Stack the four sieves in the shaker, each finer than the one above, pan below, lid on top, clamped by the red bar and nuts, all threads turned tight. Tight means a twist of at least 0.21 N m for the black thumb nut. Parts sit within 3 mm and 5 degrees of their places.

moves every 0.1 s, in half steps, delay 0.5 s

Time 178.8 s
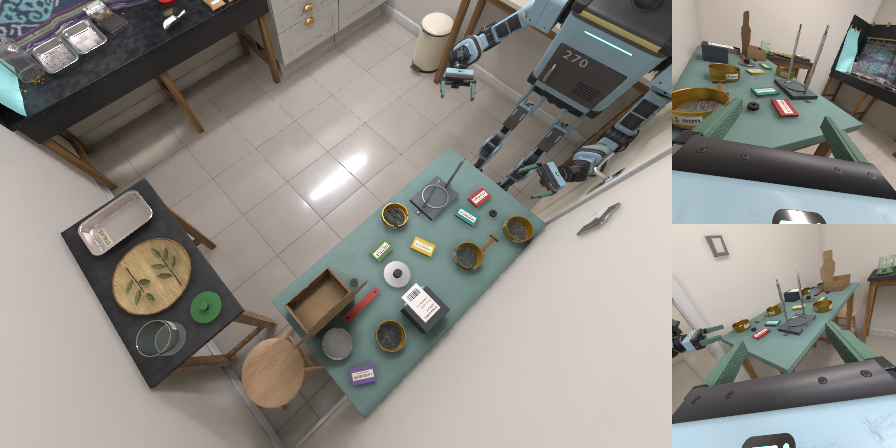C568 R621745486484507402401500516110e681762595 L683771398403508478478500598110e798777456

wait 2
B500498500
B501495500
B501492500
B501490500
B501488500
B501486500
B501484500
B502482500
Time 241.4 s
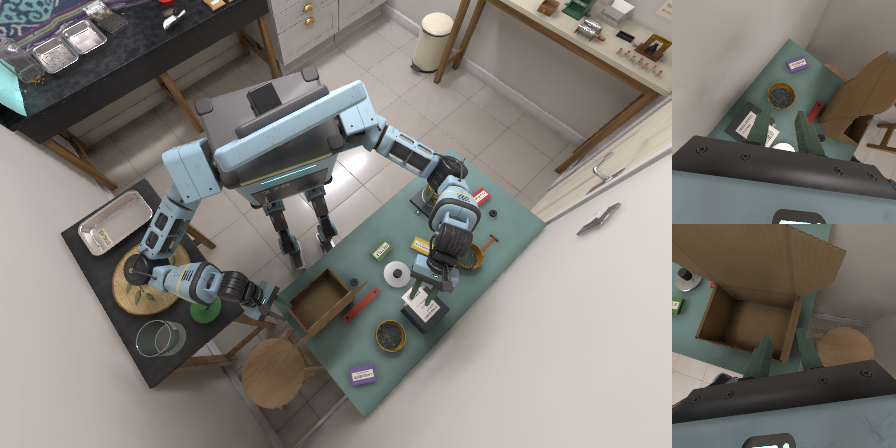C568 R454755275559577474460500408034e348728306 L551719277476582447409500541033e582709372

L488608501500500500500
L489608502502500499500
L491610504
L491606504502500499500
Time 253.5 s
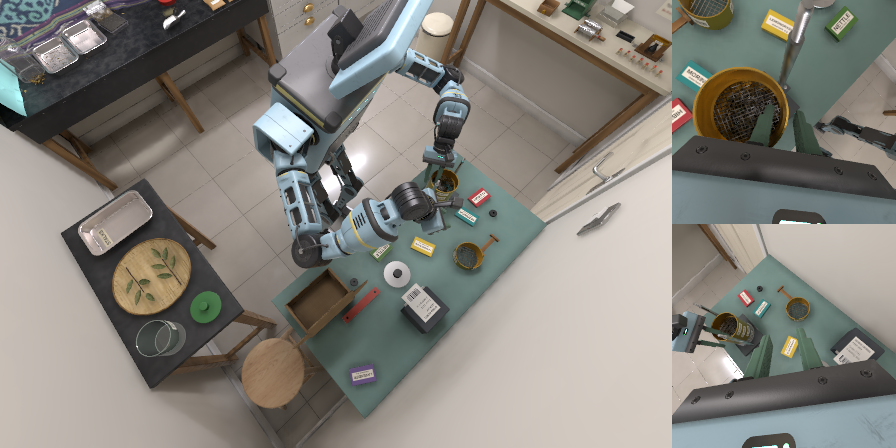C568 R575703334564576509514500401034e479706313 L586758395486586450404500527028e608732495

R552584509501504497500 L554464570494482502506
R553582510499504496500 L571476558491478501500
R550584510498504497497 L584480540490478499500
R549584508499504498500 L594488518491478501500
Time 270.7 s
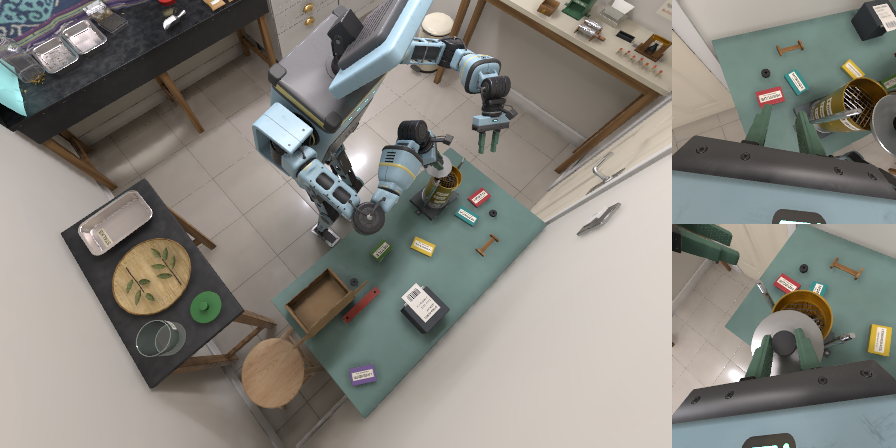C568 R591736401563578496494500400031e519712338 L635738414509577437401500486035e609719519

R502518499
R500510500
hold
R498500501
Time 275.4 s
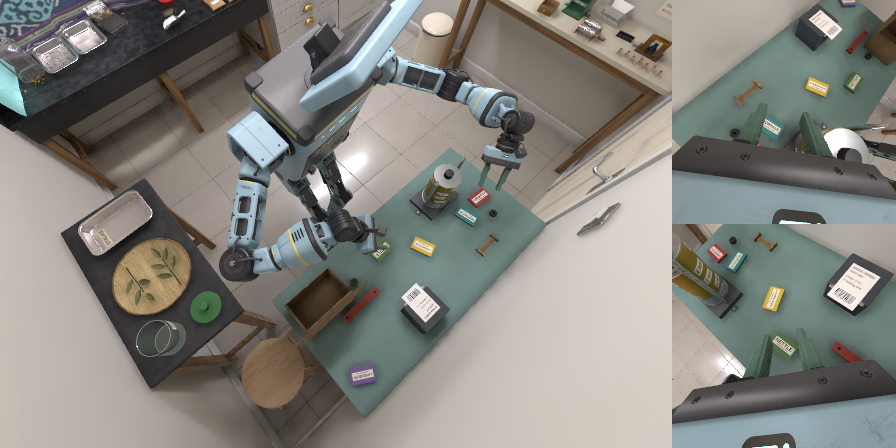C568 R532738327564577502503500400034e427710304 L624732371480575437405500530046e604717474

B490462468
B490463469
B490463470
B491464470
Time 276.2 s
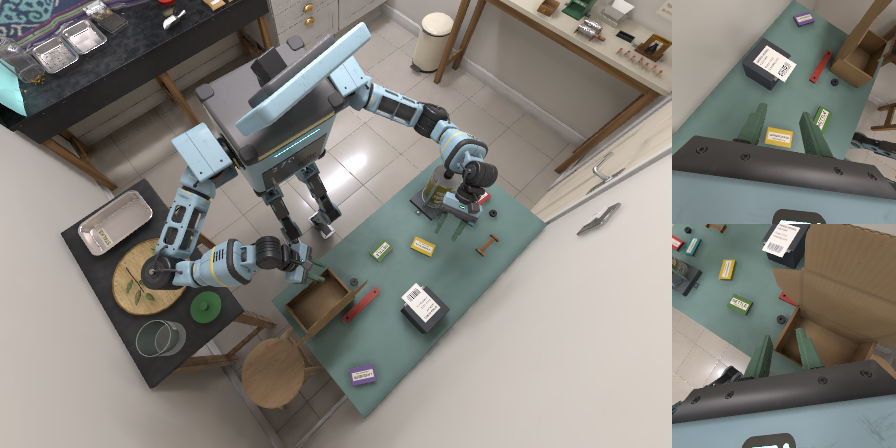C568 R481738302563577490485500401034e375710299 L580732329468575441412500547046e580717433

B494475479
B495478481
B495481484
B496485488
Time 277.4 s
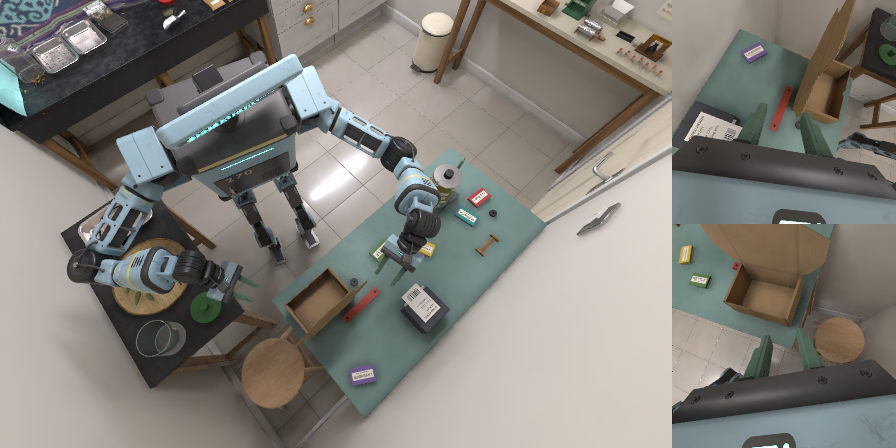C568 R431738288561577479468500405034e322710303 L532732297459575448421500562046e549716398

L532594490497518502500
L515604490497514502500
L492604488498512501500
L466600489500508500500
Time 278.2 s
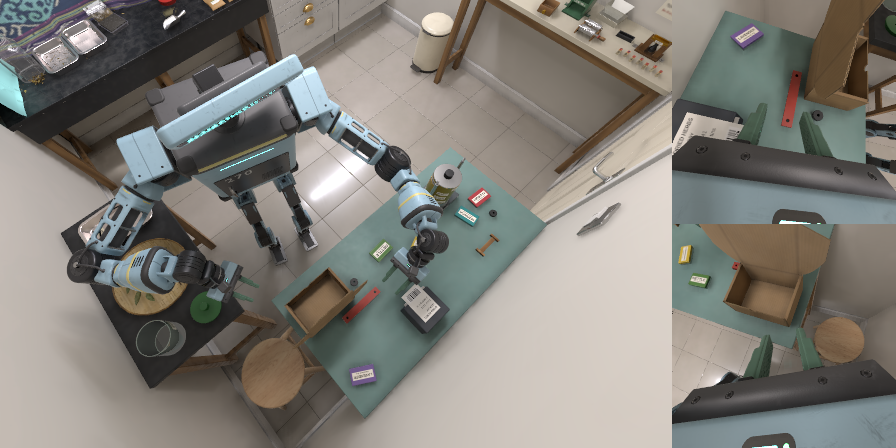C568 R431738288561577479468500405034e322710303 L539758294449572453432500573046e544723394

L489512498
L497502499
hold
hold
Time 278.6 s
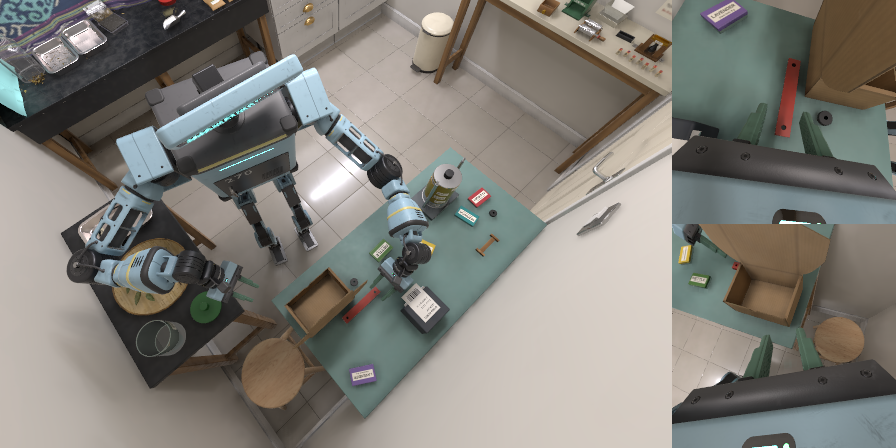C568 R431738288561577479468500405034e322710303 L530776292448572455434500575046e538732392

hold
hold
L487516492
L473532482498500501500
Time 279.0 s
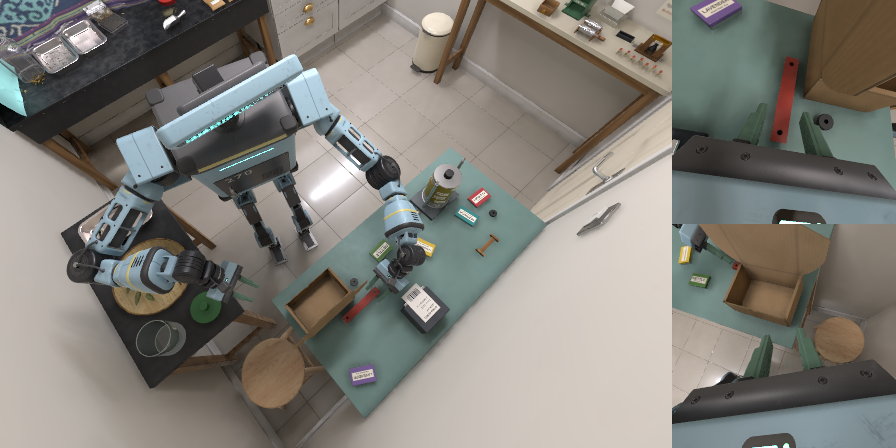C568 R431738288561577479468500405034e322710303 L527778292448572454434500575046e537734392

L468540481
L473538482
L480536485
L486532486
L492518491
hold
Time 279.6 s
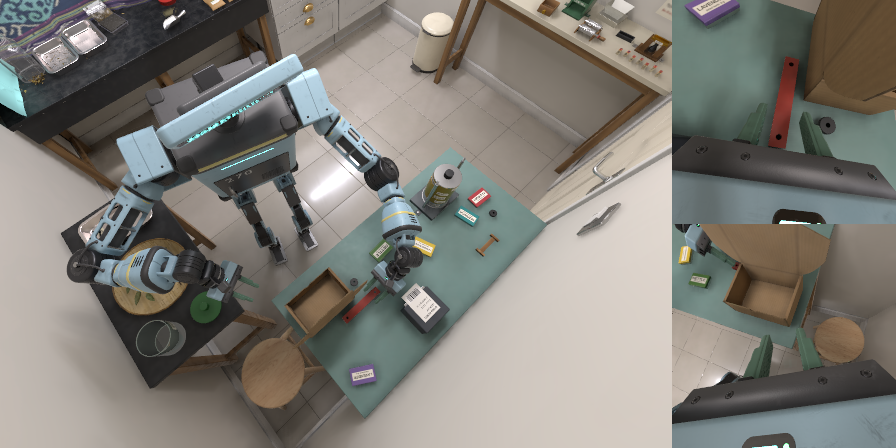C568 R431738288561577479468500405034e322710303 L524782290447572454434500575046e535735390

hold
L501500502500498500460
L501500502500498500460
L500500500500500500460
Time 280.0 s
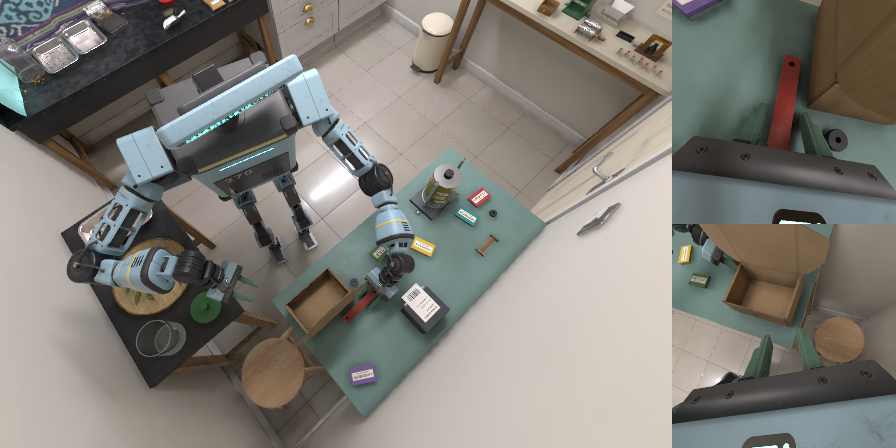C568 R431738288561577479468500405034e322710303 L520790287447572454434500575046e530738386

hold
hold
hold
hold
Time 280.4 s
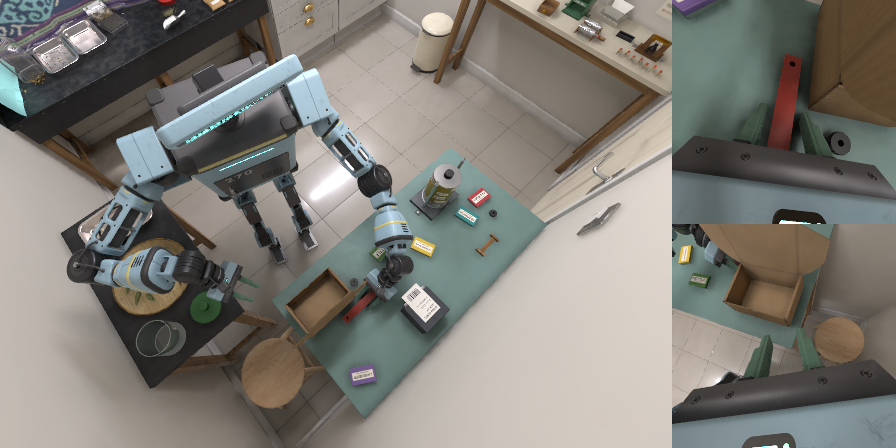C568 R431738288561577479468500405034e322710303 L519790287448572454434500575041e530738386

hold
hold
hold
L499500498
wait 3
L518476509
L535448520
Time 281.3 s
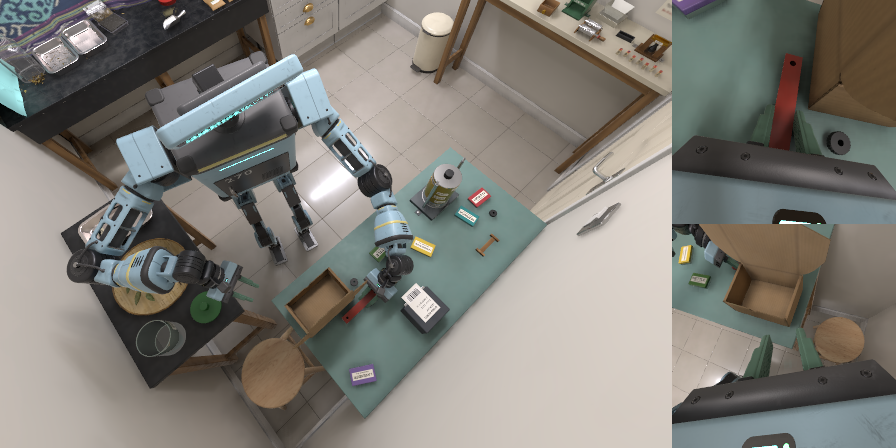C568 R431738288561577479468500405034e322710303 L519790287448572454434500575027e530738386

L543422521
L537410516500498500500
L524398500
L509394489500496500500
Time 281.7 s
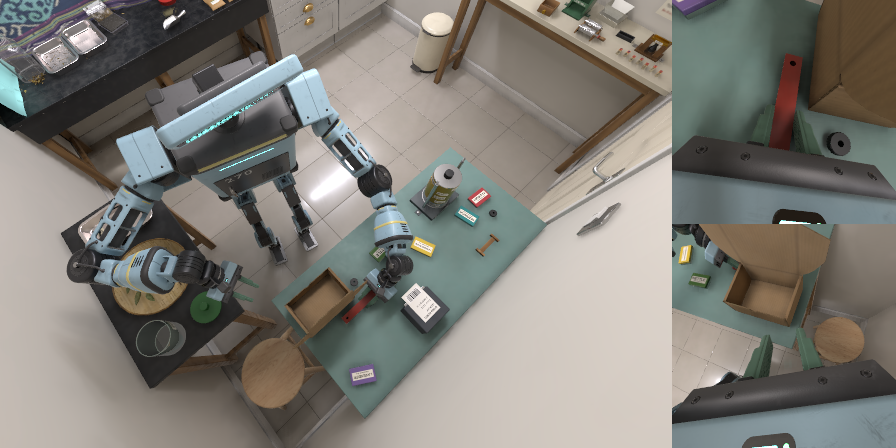C568 R431738288561577479468500405034e322710303 L519790287448572454434500575027e530738386

L502392482500496500500
L502394482500496500500
L502394482500496500500
L500394483500496500500
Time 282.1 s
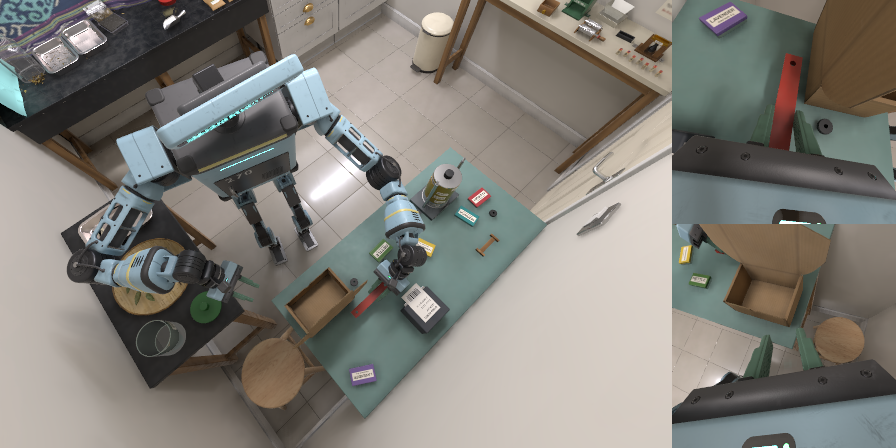C568 R431738288561577479468500405034e322710303 L528772290449572453433500574027e537732391

L500394483500496500500
L499394484498496501500
L493394493498494501500
L487398509500490500500
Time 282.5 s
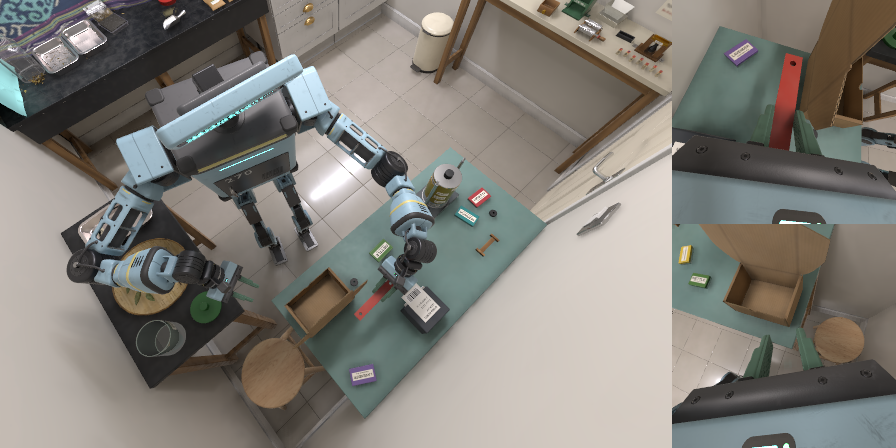C568 R431738288561577479468500405034e322710303 L529749286450572452431500572027e541723388

L473414535500486500500
L459432557500484500500e527500544
L449454575500486500500
L444470581501490502500
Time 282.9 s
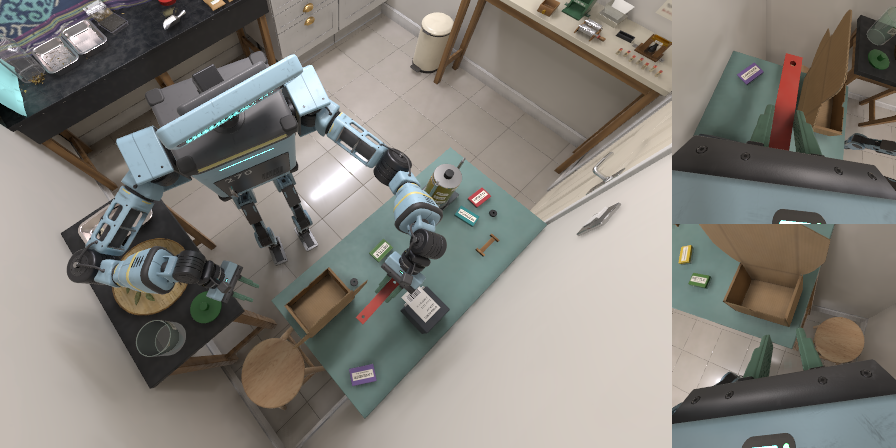C568 R431738288561577479468500405034e322710303 L529726283451572450428500570027e541711383

L441480573501502502500
L443482558501518502500
L458488531500530500500
L476494507500534500500
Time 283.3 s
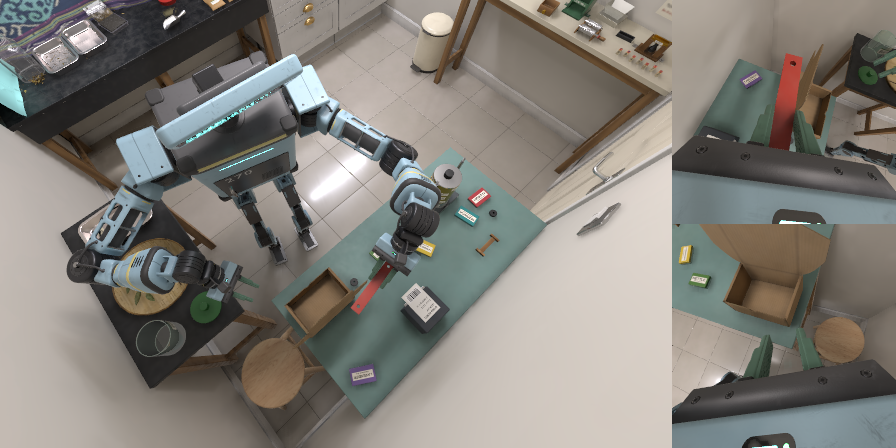C568 R431738288561577479468500405034e322710303 L522708292458572445421501562027e546706388

L488498496499522503500
hold
hold
hold
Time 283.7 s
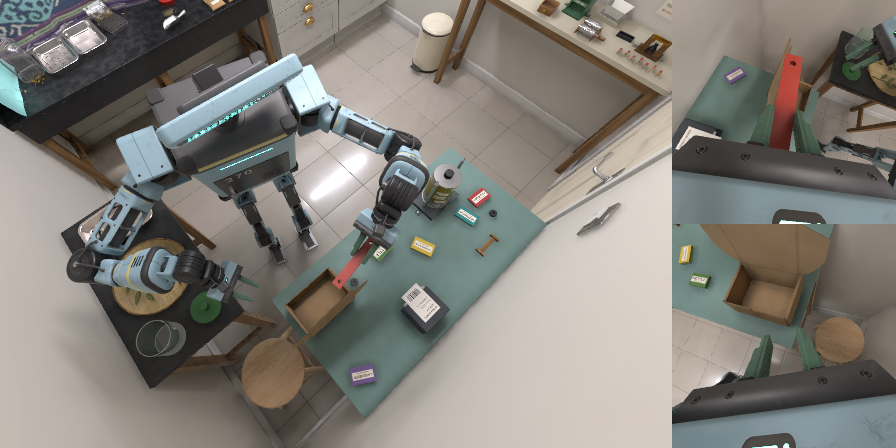C568 R431738288561577479468500405034e322710303 L510703306455572447425500566027e550707397

hold
hold
B500501500
B499503500
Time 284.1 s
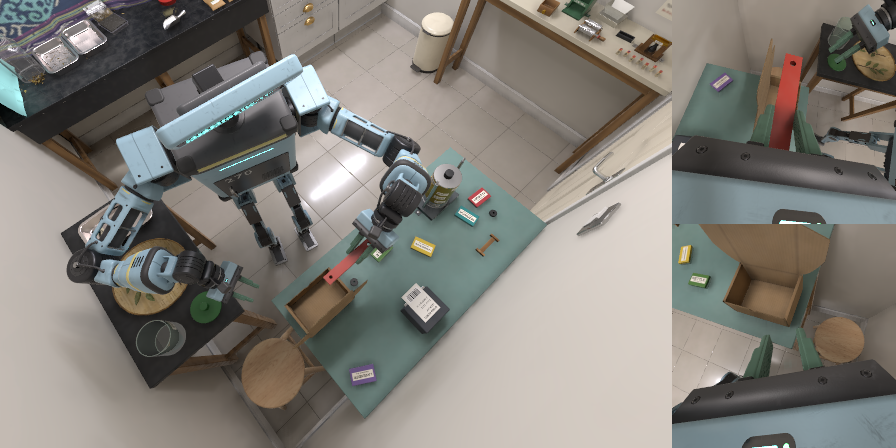C568 R431738288561577479468500405034e322710303 L507703306447571454434500575027e549707394

B499506501
B499509501
B499511501
B498513502
B498516503
B498519503
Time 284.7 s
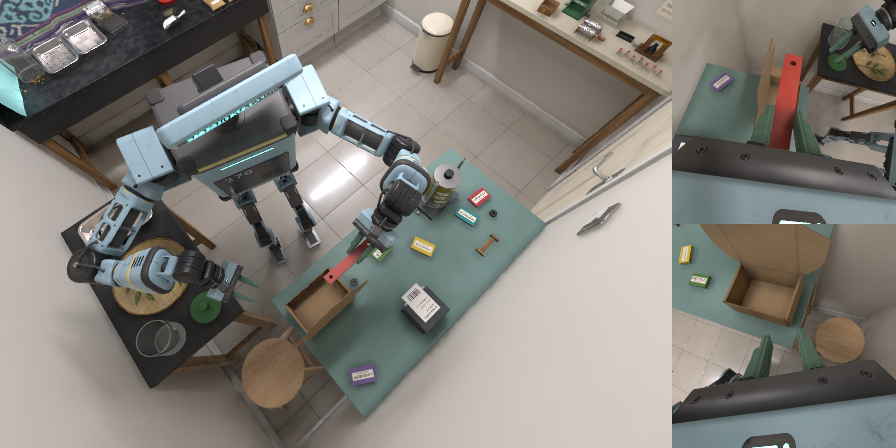C568 R431738288561577479468500405034e322710304 L508703306448571453434500575027e549707394

B497521503
B497522503
B497524503
B496526503
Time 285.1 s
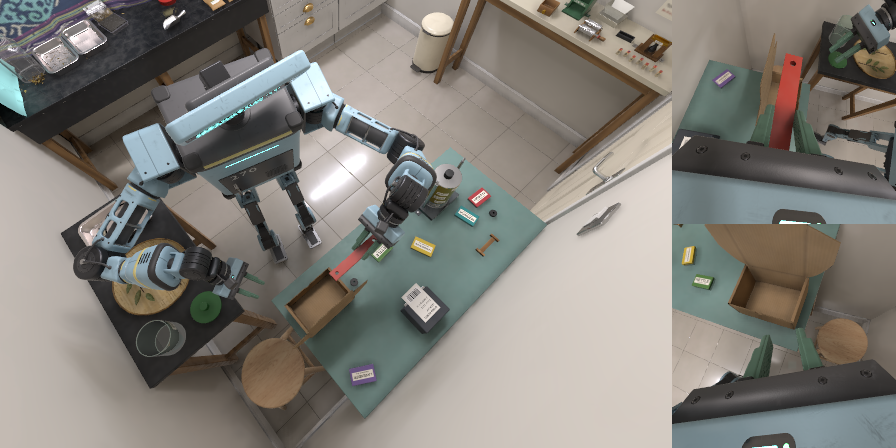C568 R436738291561577480468500405034e327710306 L512703309448571453433500574027e553707397

B496528504
B496530504
B496532504
B496534505
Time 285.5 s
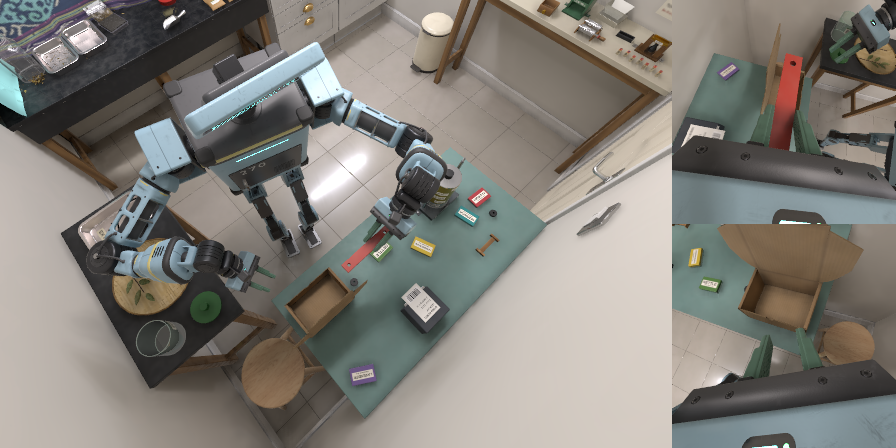C568 R444738296561577480469500405034e335710310 L521703315448571453433500574027e561707403

B495535505
B495535505
B495536505
B495538505
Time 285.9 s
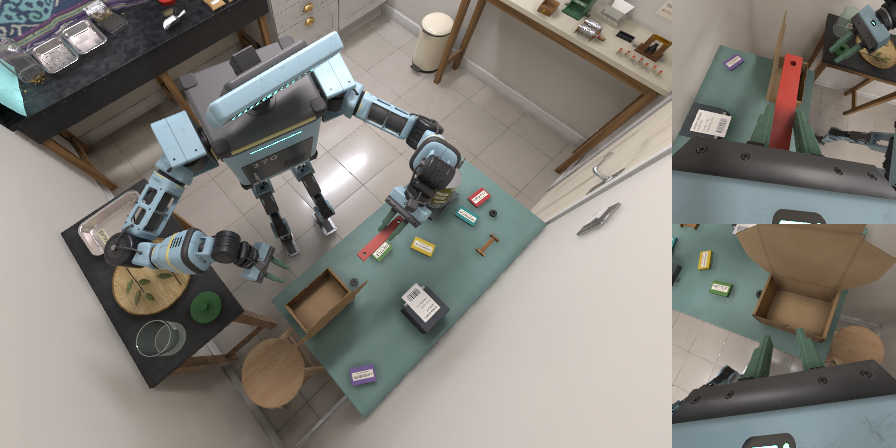C568 R456738303561577481470500405034e346710316 L532703323449571452432500573027e571707412

B495539505
B495539506
B494539506
B494539506
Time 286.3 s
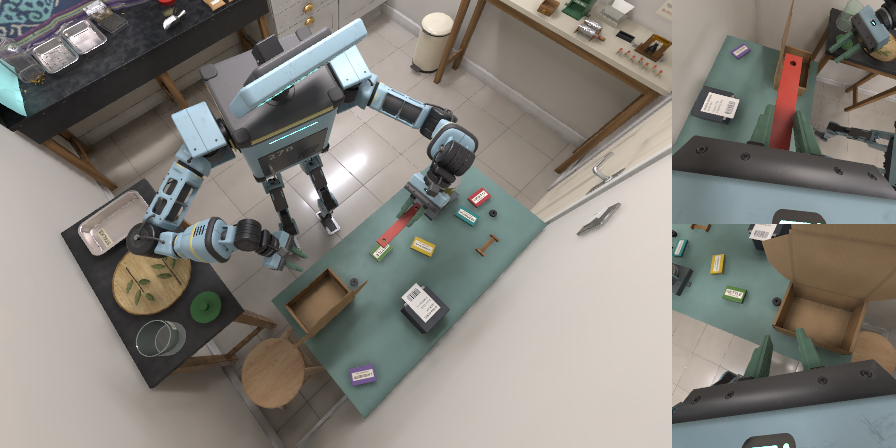C568 R470738312561577482472500404034e360710324 L546703333449571451431500572027e584707423

B495540505
B495540505
B495540505
B495539506
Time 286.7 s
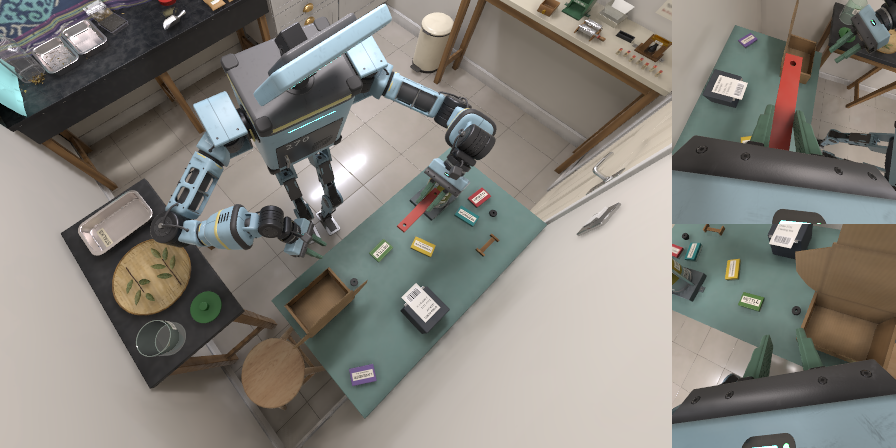C568 R486738323562577483473500404034e376710332 L562703345450571451429500571027e598707435

B494539506
B494538505
B495537505
L500498500 B495536505
